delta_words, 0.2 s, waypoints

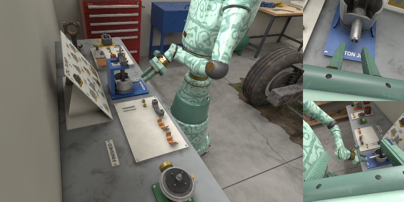R -5 162 1114, 25 40 -88, -95 -6 -30, 110. L 5 563 891, -72 63 -29, -37 0 93, 34. Base. Camera 612, 5 63 78, 100 -8 0

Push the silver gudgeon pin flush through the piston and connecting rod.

R right 0 L near 1 tipaway 0 close 34 B500500500
